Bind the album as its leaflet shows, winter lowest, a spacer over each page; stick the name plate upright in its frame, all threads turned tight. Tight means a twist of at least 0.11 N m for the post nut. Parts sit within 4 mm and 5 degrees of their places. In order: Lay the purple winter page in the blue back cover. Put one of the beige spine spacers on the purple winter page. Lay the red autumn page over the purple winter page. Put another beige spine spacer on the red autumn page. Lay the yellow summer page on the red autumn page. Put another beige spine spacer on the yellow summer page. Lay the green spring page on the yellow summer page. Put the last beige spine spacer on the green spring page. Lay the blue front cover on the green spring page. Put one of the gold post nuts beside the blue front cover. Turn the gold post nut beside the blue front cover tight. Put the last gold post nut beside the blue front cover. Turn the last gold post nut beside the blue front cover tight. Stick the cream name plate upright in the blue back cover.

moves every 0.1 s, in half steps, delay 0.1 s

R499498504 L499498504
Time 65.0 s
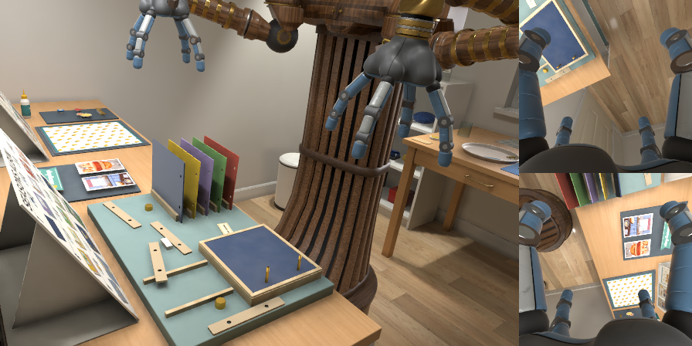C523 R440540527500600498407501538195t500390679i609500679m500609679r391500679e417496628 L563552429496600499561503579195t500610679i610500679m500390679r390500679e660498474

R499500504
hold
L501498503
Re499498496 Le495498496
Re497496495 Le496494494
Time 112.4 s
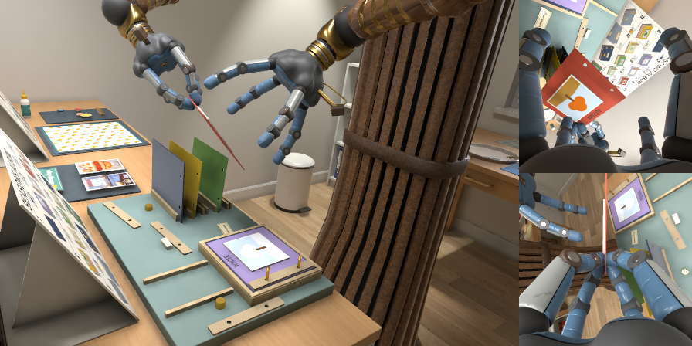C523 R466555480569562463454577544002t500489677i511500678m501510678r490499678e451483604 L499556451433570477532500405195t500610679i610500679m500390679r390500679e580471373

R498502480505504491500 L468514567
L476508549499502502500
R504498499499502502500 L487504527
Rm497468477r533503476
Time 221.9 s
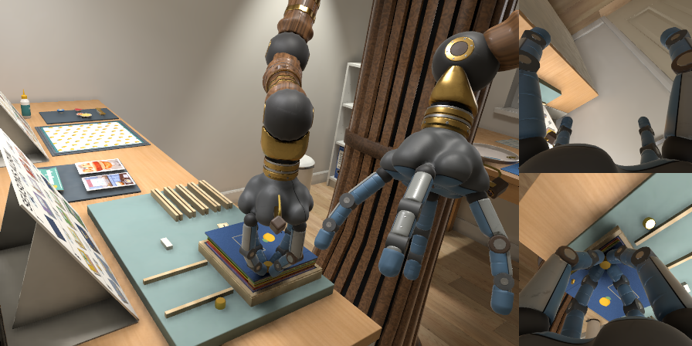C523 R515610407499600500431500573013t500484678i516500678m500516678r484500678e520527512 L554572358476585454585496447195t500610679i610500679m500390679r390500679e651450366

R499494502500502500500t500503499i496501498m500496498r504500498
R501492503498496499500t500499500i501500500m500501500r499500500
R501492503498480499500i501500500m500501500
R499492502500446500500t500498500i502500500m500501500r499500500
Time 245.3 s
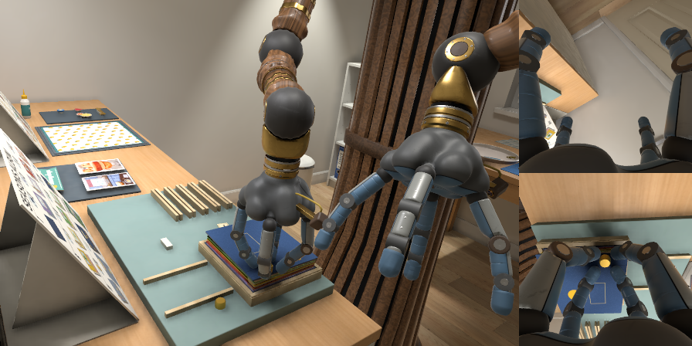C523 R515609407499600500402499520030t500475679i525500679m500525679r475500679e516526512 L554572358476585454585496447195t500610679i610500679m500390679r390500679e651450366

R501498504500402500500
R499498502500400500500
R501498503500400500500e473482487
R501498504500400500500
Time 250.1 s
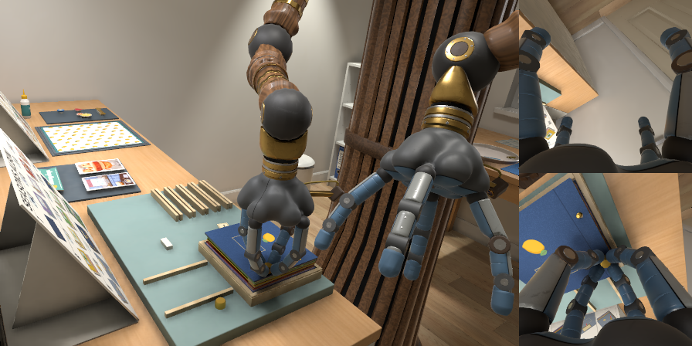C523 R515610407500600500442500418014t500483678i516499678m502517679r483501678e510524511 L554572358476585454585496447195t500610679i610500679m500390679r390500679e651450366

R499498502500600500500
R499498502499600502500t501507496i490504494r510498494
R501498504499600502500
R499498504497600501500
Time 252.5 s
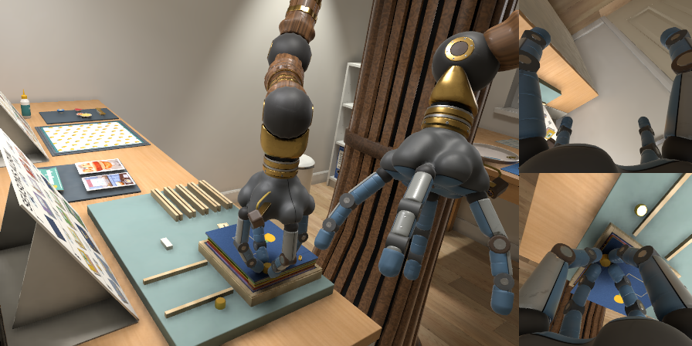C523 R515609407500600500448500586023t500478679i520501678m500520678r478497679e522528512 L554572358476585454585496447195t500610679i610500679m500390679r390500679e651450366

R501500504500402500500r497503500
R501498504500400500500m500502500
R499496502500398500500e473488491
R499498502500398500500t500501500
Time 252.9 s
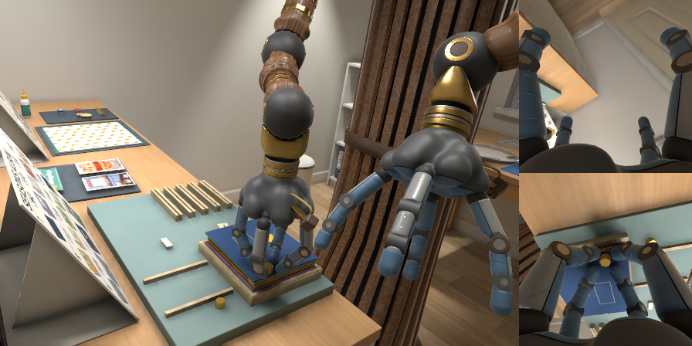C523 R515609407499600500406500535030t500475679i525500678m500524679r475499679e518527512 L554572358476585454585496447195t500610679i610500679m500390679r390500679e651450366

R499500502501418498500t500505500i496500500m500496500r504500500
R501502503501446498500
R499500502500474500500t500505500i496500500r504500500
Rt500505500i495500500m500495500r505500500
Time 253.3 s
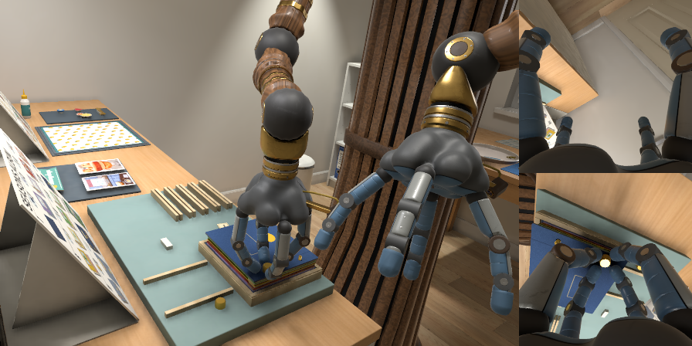C523 R515609407500600500403500475024t500479679i523500679m500523679r477500679e514525511 L554572358476585454585496447195t500610679i610500679m500390679r390500679e651450366

R501498504t500505500i495500500r505500500
Rt500500499i495500500m500496500r505500500
R499500504500504500500t500499499i495500500m500495500r505500500
Ri499500500m500495500r501500500
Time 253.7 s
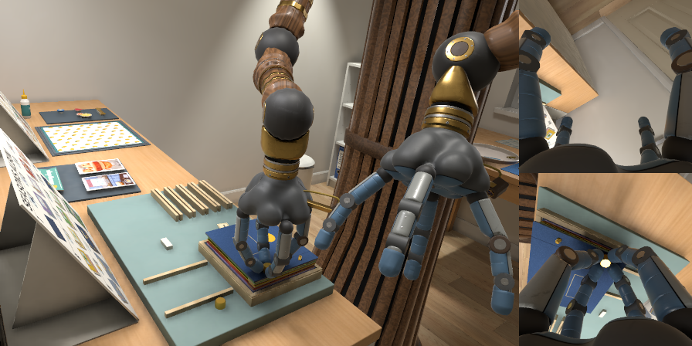C523 R515609407500600500404500471017t500482679i518500679m500518679r482500679e514525511 L554572358476585454585496447195t500610679i610500679m500390679r390500679e651450366

R501498503500522500500t500504499i495500498m500497498r504500498
R501500503498552499500t500510496i488501493m500490494r512501493
R501500504498570499500t500514493i480501488m499483489r520500488
R501498504500574500500t500514492i479501487m499481488r521499487
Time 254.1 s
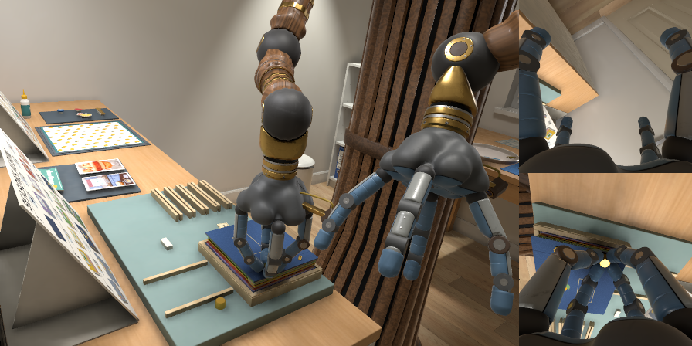C523 R515609407500600500400500498014t500482679i517499679m501516678r483501679e515526512 L554572358476585454585496447195t500610679i610500679m500390679r390500679e651450366

R501498503500574500500m497482488e509496490
R499498502499576502500i480504488r519495488
R499498502499576502500i481506488m494482489r519493488
R501496503500574500500i482508489m493483490r519491488
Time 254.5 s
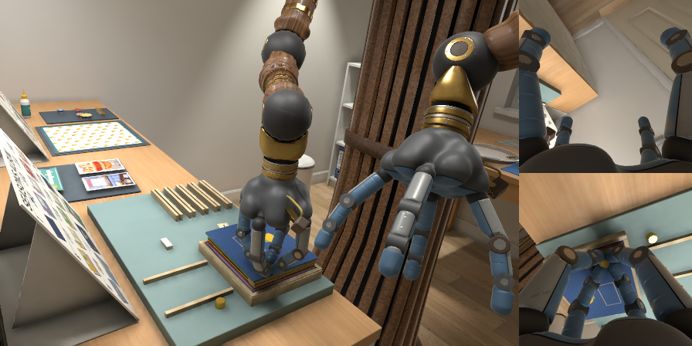C523 R515610407500600500415500553012t500483678i515495678m504515677r484505678e518526512 L554572358476585454585496447195t500610679i610500679m500390679r390500679e651450366

R501496503500574500500i482509489m492484490r519489488
R501496503499576502500
R501496503497576501500i482508489m491484490r520487488
R501496503498574499500
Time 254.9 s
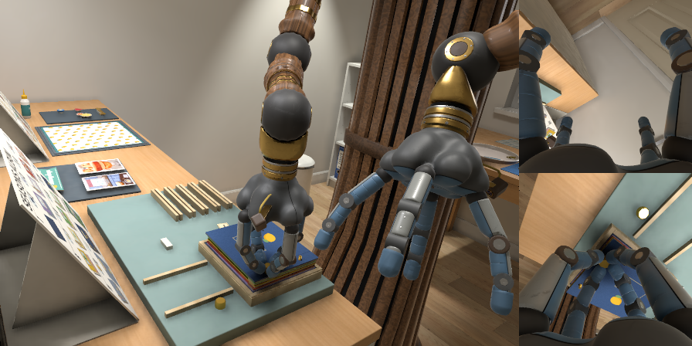C523 R515610407500600500458500591012t500483678i515500678m504515677r483505678e521527511 L554572358476585454585496447195t500610679i610500679m500390679r390500679e651450366

R501498503500556500500i483504490m490484491r521486488
Rt500514492i485497491m493485491
R500498500i486493492m499486492r520490488
R498498499499500502500i487490493m504487493r520495488
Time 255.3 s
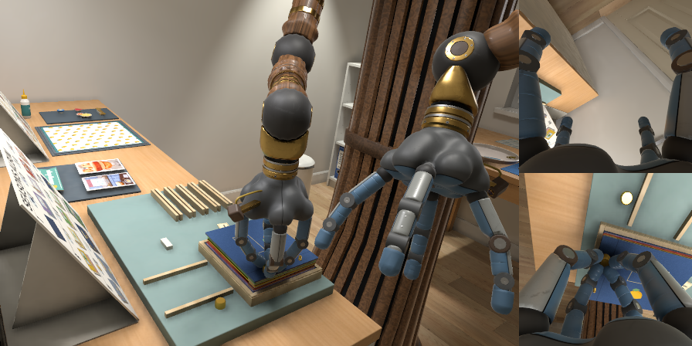C523 R516610408500600500488500599011t500482679i513509676m493513676r485495678e524528512 L554572358476585454585496447195t500610679i610500679m500390679r390500679e651450366

Rt500516491i487487493m506488493r518504489
Rt500515491i487489492m504488493r515506491
R497498501500500500500t500507497i494496497m503494497r507504497
R497496501500502500500t500499500i499500500m499500500r499500500
R497496501498498499500t500499500i501500500m500501500
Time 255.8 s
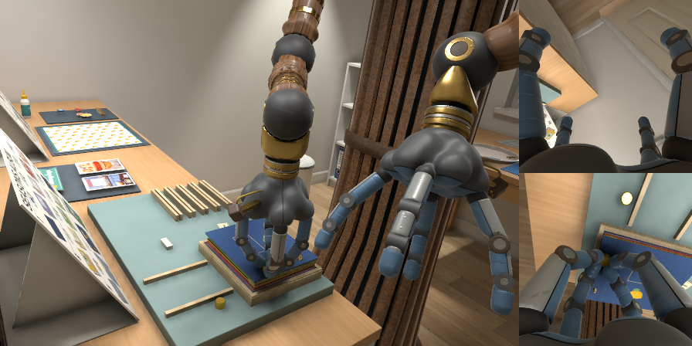C523 R516609408500600500489500599012t500482679i513509677m494513676r487490677e524528511 L554572358476585454585496447195t500610679i610500679m500390679r390500679e651450366

R497496501498488499500t500498500i501499500r499500500
R499496502500462500500t500498499i502499499m500501499r499500499e483492493
R499496502500428500500t500497499i504499499m501502499r497500499
R499498504500406500500t500495500i510495501m504508501r492504501
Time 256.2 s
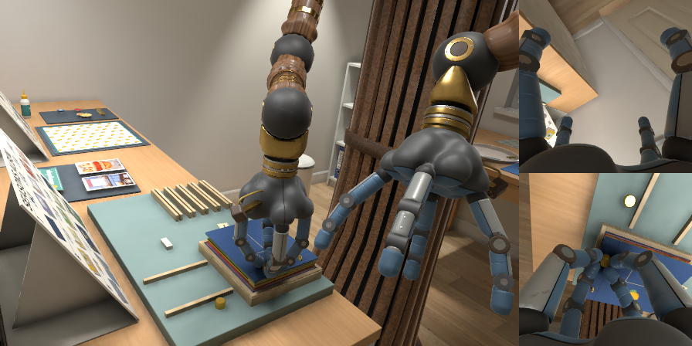C523 R515609407500600500482500598016t500480679i514510677m493516677r484490678e523528512 L554572358476585454585496447195t500610679i610500679m500390679r390500679e651450366

R501498504500400500500i509493502m505510501r491504501
R501498504500402500500i507493503m505508502r493508502
R501498503500402500500m504504501r497507501
R499498502500402500500i502498501m502501501e475486492
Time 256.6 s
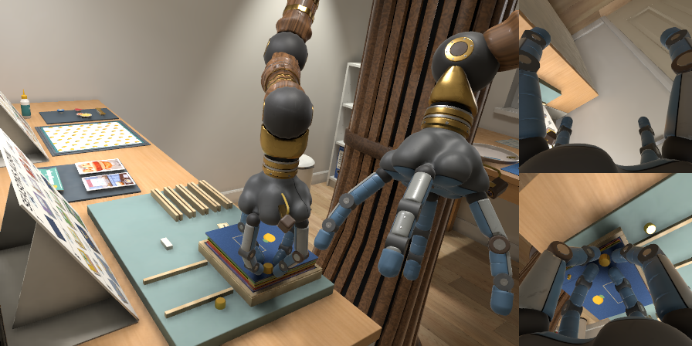C523 R515609407500600500417500556030t500475679i524503678m497524678r476494678e519527512 L554572358476585454585496447195t500610679i610500679m500390679r390500679e651450366

R501498503500402500500i501499500m501500501
R499498502500402500500
R501498503501402498500i500499500
R501498504501402498500
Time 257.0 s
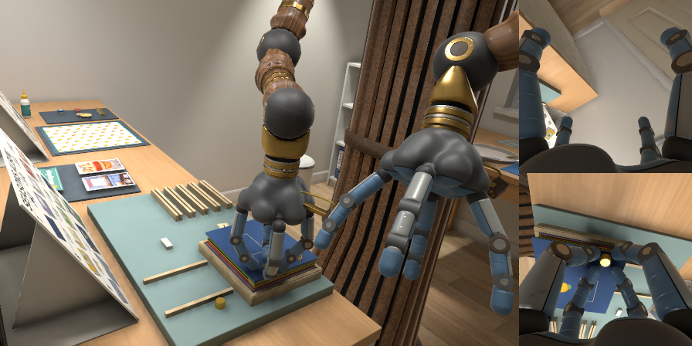C523 R515609407499600500401499484031t500475679i525501679m499525679r475499679e514525512 L554572358476585454585496447195t500610679i610500679m500390679r390500679e651450366

R499498504500402500500e473484491
R501498504500400500500
R499498502500398500500
R499498502500396500500
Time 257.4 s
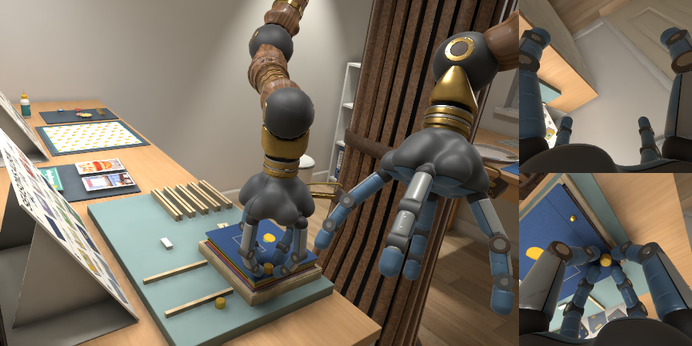C523 R515609407499600500440499420031t500475679i525500679m500525679r475499679e509523511 L554572358476585454585496447195t500610679i610500679m500390679r390500679e651450366

R501498503500396500500
R501498503501398498500e471478485
R499498502503410499500t500505500i495500500m500495500r504501500
R499500504500436500500
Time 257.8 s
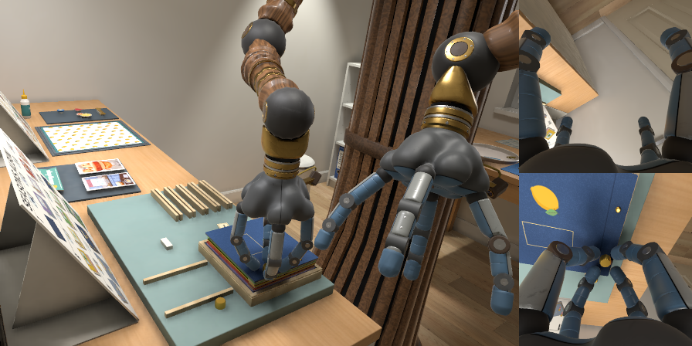C523 R516609407500600499515499401031t500475679i525500679m500525679r475499679e504520510 L554572358476585454585496447195t500610679i610500679m500390679r390500679e651450366

R501500504500464500500t500505500i495500500m500494500r505500500
R501500504t500505500i494500500m500494500r505500500
Rt500505500i495500500m500494500r505500500
Rt500505500i494500500m500494500r505500500
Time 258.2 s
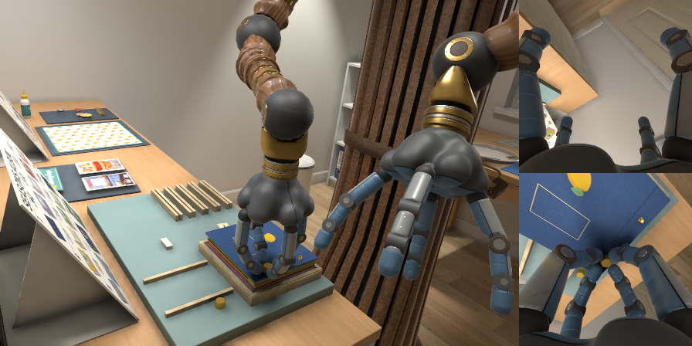C523 R515609407500600500545500411019t500481679i520500679m500519679r480500679e502519509 L554572358476585454585496447195t500610679i610500679m500390679r390500679e651450366

R499498504500520500500t500500499i499500499m501499499r505500500
R499500504500560500500t500503498i496500498m501495497r503500498
R501500503500592500500t500507496i489500494m500488493r509500495
R501500503498602499500t500511494i482502490m498482490r513499491e521508498
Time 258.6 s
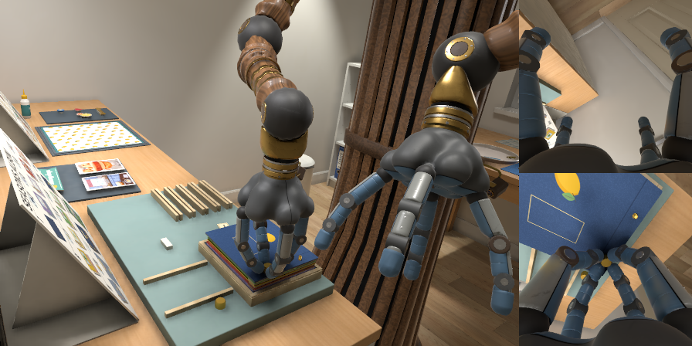C523 R515609407500600500526500403016t500482679i519499680m501518680r483501680e503520510 L554572358476585454585496447195t500610679i610500679m500390679r390500679e651450366

R501500503497602501500t500512494i482503490m497481490r516498491
R501498504499602502500i483505490m495483490r515496491
R499498504500604500500i484507491m493483491r515493492
R499498502500602500500i485508491r515492491
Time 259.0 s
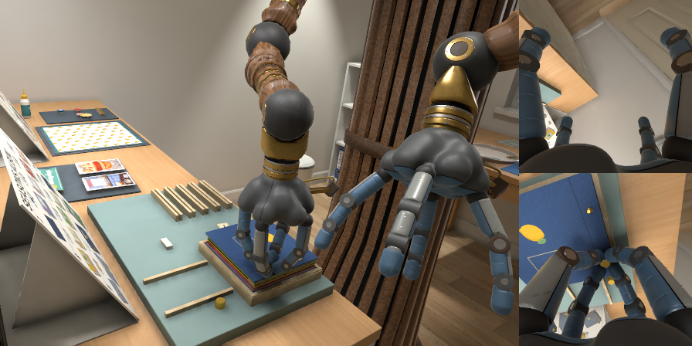C523 R515610407500600500459500409013t500484679i516496678m504516679r484504678e509523511 L554572358476585454585496447195t500610679i610500679m500390679r390500679e651450366

R499498502500600500500i486509492m491484491r515490491
R501498504499600502500i486506492m490486492r515488491
R503498505499600502500t500514492i487502493r516486491e515506499
R503500503497598501500i488498493r515488491
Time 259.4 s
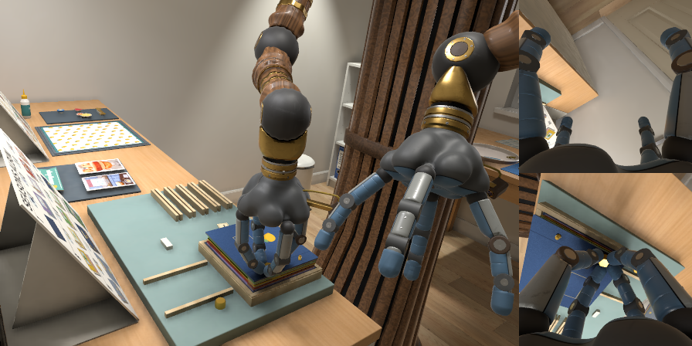C523 R515609407500600500407501464013t500482680i515502678m503514678r484505678e514525511 L554572358476585454585496447195t500610679i610500679m500390679r390500679e651450366

R501500503497598501500i488495494m499488493r514491492
R502500501500598500500i487493493m502489494r514496492
R500500500500598500500i485492492m505490494r512502493
R500500500499600502500i484493491m505488493r511505494
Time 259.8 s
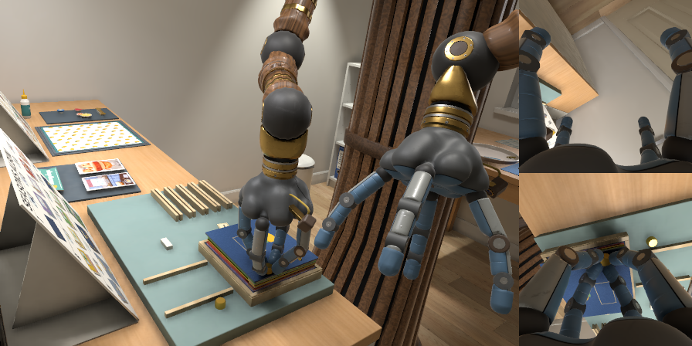C523 R515609408500600500411500546012t500482679i517504679m495514678r486493677e518527511 L554572358476585454585496447195t500610679i610500679m500390679r390500679e651450366

R500500500499600502500
R499500502497598501500m503486492r514501492e513498494
R499500502497586501500
R499500502500548500500i485502492m498485492r515497492
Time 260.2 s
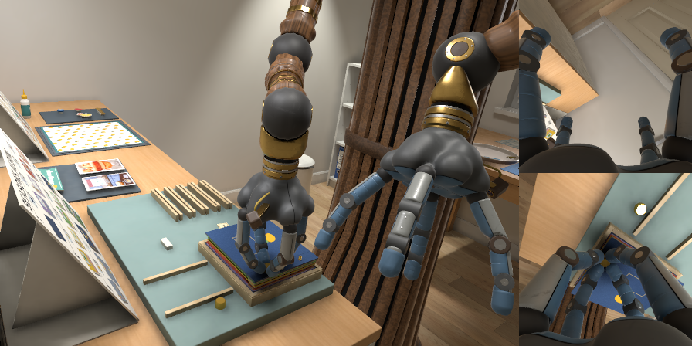C523 R515609407500600500467500594013t500483679i516497679m501516679r484500678e522528511 L554572358476585454585496447195t500610679i610500679m500390679r390500679e651450366

R499500502500514500500i485504492m495485492r515494492
hold
Ri486506493m494485492r515492492
Rt500509496i491504496m496490495r510496495
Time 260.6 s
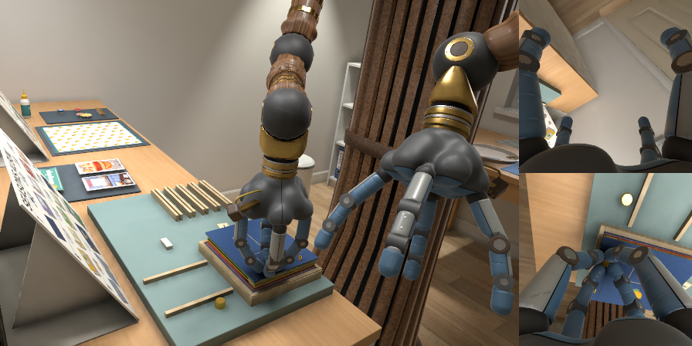C523 R515609407500600500488500599013t500483679i515496678m502516679r483502678e523528511 L554572358476585454585496447195t500610679i610500679m500390679r390500679e651450366

R501500503499502502500t500502499i498501499m499497499r503499499
R501498503t500499500i501499500m501500500r500504500
R501498504500492500500t500498500i502499500m500501500r499503500
R501496504500472500500t500498499i502500499m500502499r499502499
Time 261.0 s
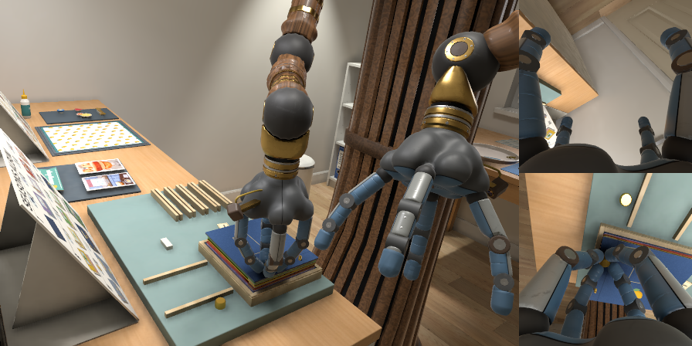C523 R515609407500600500489500599016t500482679i517495679m503517680r482500679e523528511 L554572358476585454585496447195t500610679i610500679m500390679r390500679e651450366

R499496502500440500500t500497499i502500499m500502499r498501499
R499498502500414500500t500493499i507502499m499507499r493500499
R499498502500404500500t500494500i507503500r493499500
R501498503500402500500i506503501m498506500
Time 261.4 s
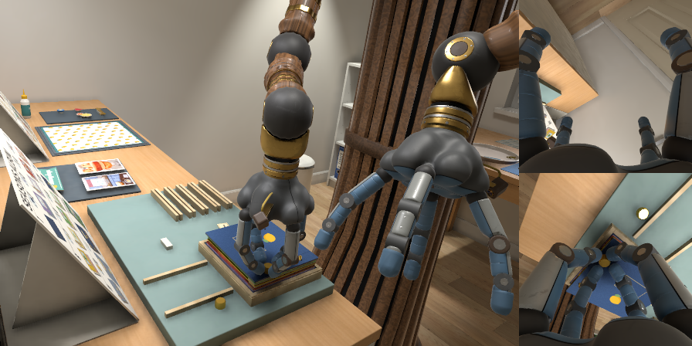C523 R515609407499600500442500581025t500477678i521496678m502521678r478501678e521527511 L554572358476585454585496447195t500610679i610500679m500390679r390500679e651450366

R501498504500402500500i503503502r498499501e475490494
R501498504501402498500i501502501
R499496502501402498500
R501498503500404500500t500501500i498501499m500499500r502500500
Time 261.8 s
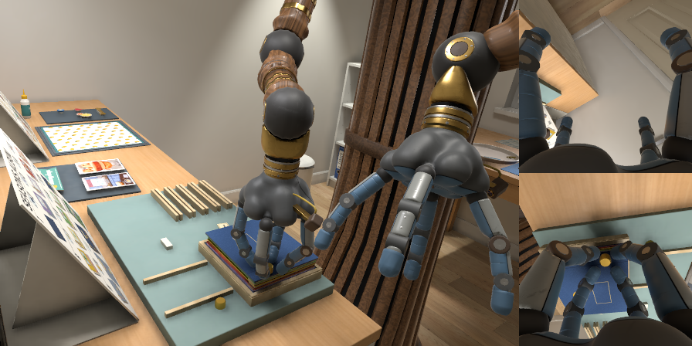C523 R515609407499600500404499529031t500474679i525499679m500525678r474500679e517526512 L554572358476585454585496447195t500610679i610500679m500390679r390500679e651450366

R501500504500426500500t500505500i494500500m500496500r505500500
R501502503501454498500r505500500
R499500502501478498500t500505500i495500500m500496500r506500500
Rt500505500i494500499m500495500r506500499
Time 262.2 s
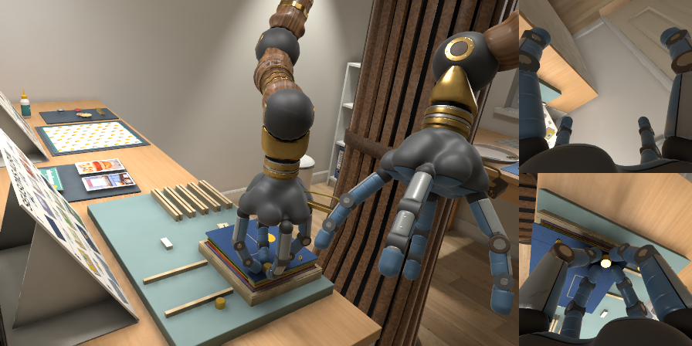C523 R515609407500600500404500471024t500479679i521500679m500522679r478500679e514525511 L554572358476585454585496447195t500610679i610500679m500390679r390500679e651450366

Rt500505500i494500500r506500500
R501498503498502499500t500505500i497500500m500495500r505500500
R501498504498504499500t500499500i500500499m500495500r500499500
R499500504500506500500t500501499i497500498m500499499r503499498
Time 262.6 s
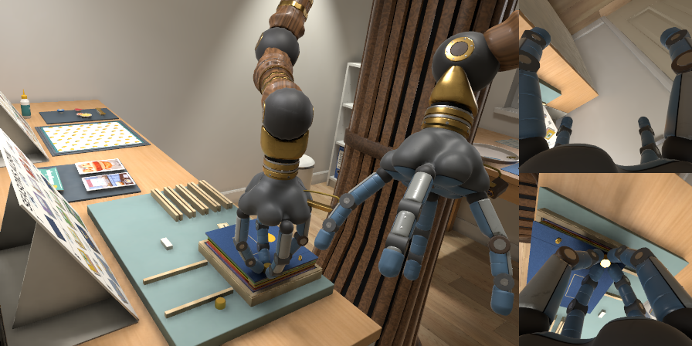C523 R515609407500600500404500471016t500482680i518500680m500518679r482501680e514525511 L554572358476585454585496447195t500610679i610500679m500390679r390500679e651450366

R499500502500528500500t500506497i489500495m499493496r509499495
R501498503500556500500t500513494i481500491m499487492r517500492
R501498503500572500500t500517491i476500487m499481488r523500487e510500495
R501498503499576502500r522499487
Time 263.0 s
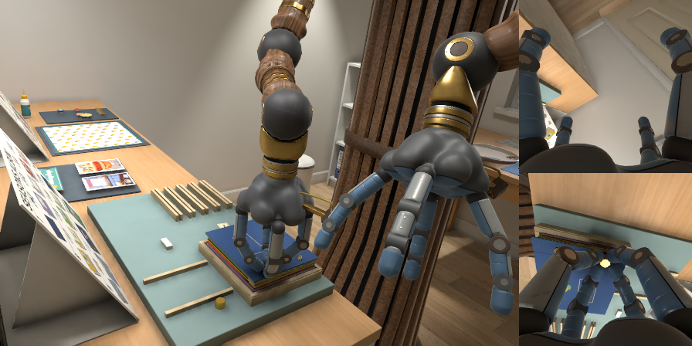C523 R515609407500600500400500500014t500484679i516499679m501517678r483502679e515526511 L554572358476585454585496447195t500610679i610500679m500390679r390500679e651450366

R499498504499576502500t500514492i478502487m498481489r522496487
R501498504500574500500i479505487m496482489r522493487
R501498504498574499500i480508488m494482489r521490487
R501498503497576501500m491482489r521488487
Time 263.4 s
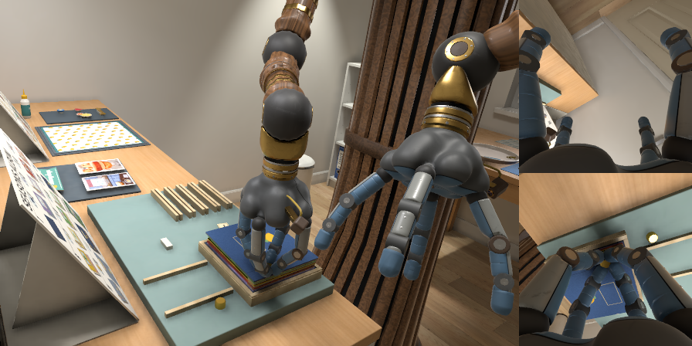C523 R515610407500600500416500554012t500484679i515495679m505516677r484507679e518527511 L554572358476585454585496447195t500610679i610500679m500390679r390500679e651450366

R501498503499576502500i481510488m491483490r521486487
R501498503500574500500i481511488m490483490r521484487e507496490
R503498505500574500500i482511489m489485491r522482486
R503498503500574500500
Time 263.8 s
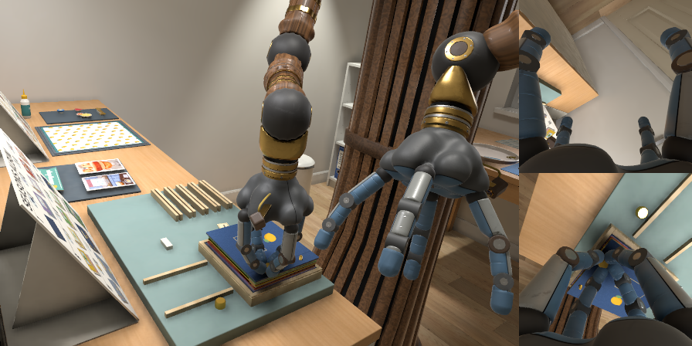C523 R515609407500600500459500591011t500483679i513500678m504513676r484509679e521527512 L554572358476585454585496447195t500610679i610500679m500390679r390500679e651450366

R506498502500550500500t500516490i486502491m491488493r522481486
Rt500517490i487500493m494489494
Ri488496493m499489494
R501500496t500519489i490493495m501491495r521484487
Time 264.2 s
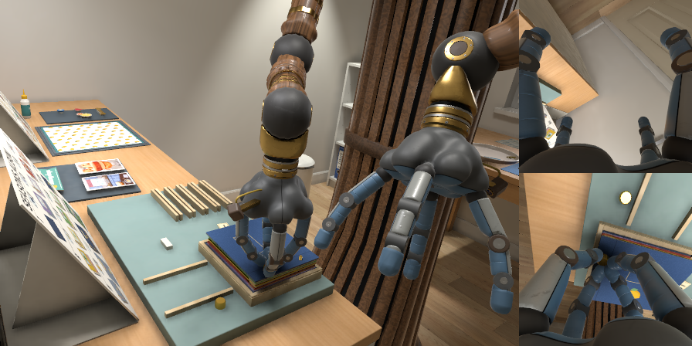C523 R515609408500600500488500599012t500481680i510508676m496512676r485505678e523528512 L554572358476585454585496447195t500610679i610500679m500390679r390500679e651450366

R501500496498500499500t500516491i491496495m501492496r518487489 Lt500497500i498500500m500502500r502500500
Rt500507497i496497498m500496498r508496496 L493500508504496501500t500492500i492500500m500507500r508500500
Rt500499500i499500500m499500500r500501500 L482502515510490503500t500487500i488500500m500512500r512500500
Rt500498500i500500499m500500499r500501499 L469504524518484504500t500489500i489500500m500511500r511500500
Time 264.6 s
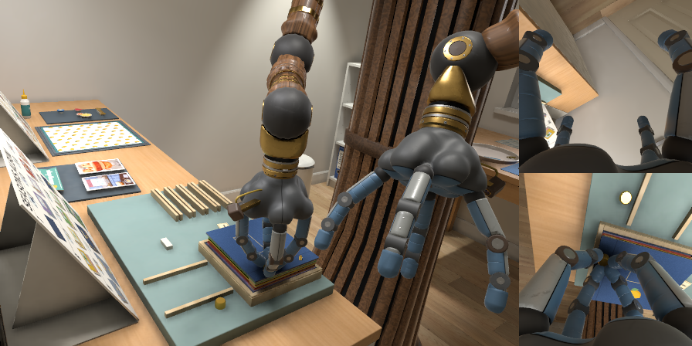C523 R515609408500600500488500599013t500481680i511508677m496514676r483504679e523528512 L553573359476586455586497449189t500604679i605500679m500395679r396500680e651450366

R501498498t500498500i501500499m500501499r499500499 L459506531523478505500t500492500i489500499m500511499r510500499
R500482500t500497500i502499499m500501499r499499499 L448510538532474506500t500495500i496500500m500504500r508500500
R499462502497496501500t500498500i500499499m500500499r500499499 L442512542536470507500t500496500i496500500m500504500r503500500
R486452525495486503500t500497500i505498501m501503501r497499500 L439510548537468508500t500502500i497500500m500503500r501500500e461532498
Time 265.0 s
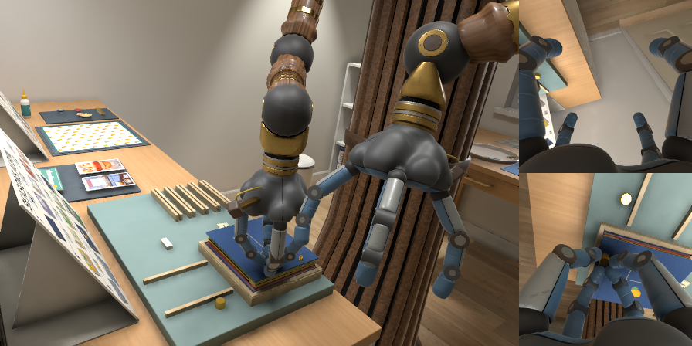C523 R515608407500600500488500599018t500479680i513508676m496516676r481505679e523528512 L545575365479592467592508463167t500594679i593500679m500407679r407500679e646455365

R470456555491476501500t500499499i507495502m502504502r497497500 L438510549539468508500t500502501i490500501m500510501r507500501e460534500
R454462578491468501500t500500499i507494502m503505502r497496500 L436510549539468508500t500499500i498500500m500502500r502500500
R447468586491466503500t500501499i505495502m503504502 L438512549537468508500t500498500i499500500m500501500
R447472588491466503500i503497501r499498500 L439514546537468508500t500494500i495500500m500505500r504500500
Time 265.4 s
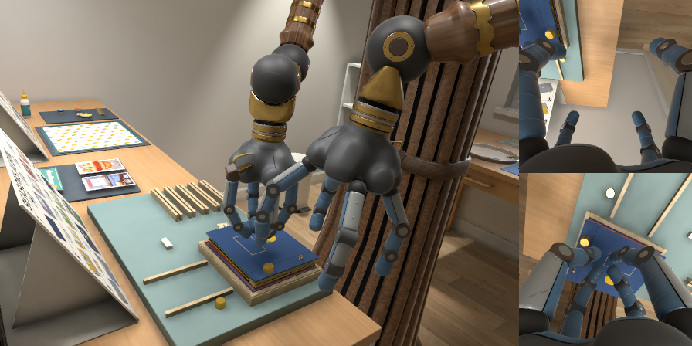C523 R507597419499600493470507595023t500477679i520503678m498520678r479502679e523535525 L529578377479597493598521496161t500593679i588500679m500412679r412500680e638463366

R446476590491466503500i502498501m501502501 L439516546539468510500t500497500i502500500m500498500r499500500
R445474587491466503500 L440514544539466510500i502500500e479558519
R445474587491466503500 L439514546537466510500r497500499
R444474589491466503500 L441516546537468508500
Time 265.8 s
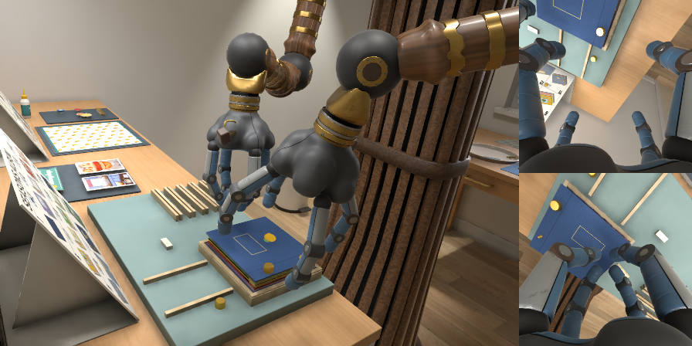C523 R496591437500599484447514584025t500477679i522500679m500522679r478500679e529542544 L515582387472595515593523528158t500589679i589500679m500411679r411500680e633476369

R443474591491466503500 L440516548537468510500
R444472589491466503500 L440516548537468510500e483566534
R445472587491466503500 L441516546537466510500e482566536
R445472587491466503500 L442516544537468510500e485568541
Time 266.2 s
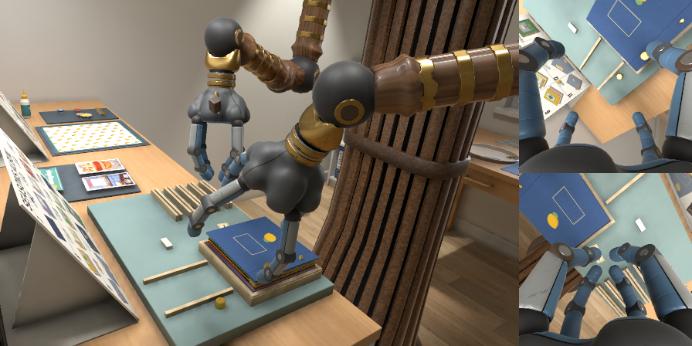C523 R485586454502597476430518569025t500477679i522500679m500522679r478500679e536545557 L503585397462587531583517552159t500589679i589500679m500410679r410500679e629490376

R442474589491466503500 L446516544535470509500e485568546
R442472589491466503500 L454516538529474507500e486558544
R444472589491466503500 L462518532523478505500e488548538
R442472589489466503500 L476524522515486505500e488538530
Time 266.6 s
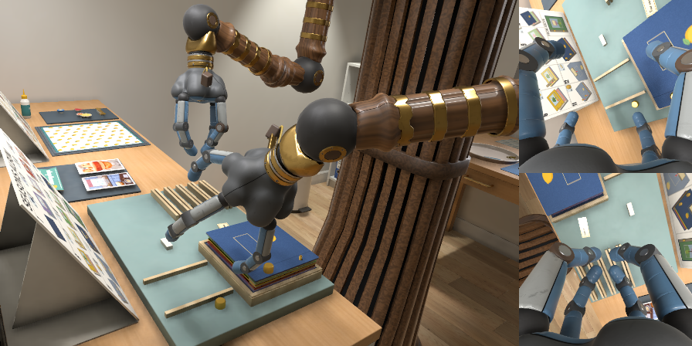C523 R471579475507595469413521544025t500477679i522500679m500522679r478500679e540546563 L489589407448574543567503574159t500589679i589500679m500410679r410500679e625504384

R442474589489466503500 L490530511505494504500
R443472587491466503500 L498522506
R446472583491466501500 L501508503500498500500
R460480559494476500500
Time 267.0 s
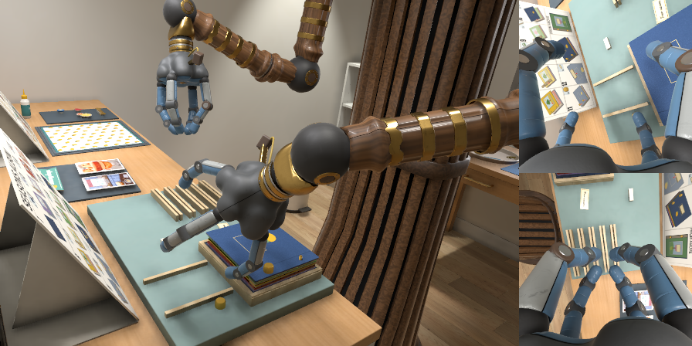C523 R459573493513592463404522519025t500477679i522500679m500522679r478500679e537546564 L487594409445571545563500578159t500589679i589500679m500410679r410500679e624510389

R481490527497488501500
R494496511499494502500
R497496510e488498505
R497496510500498500500e487498508
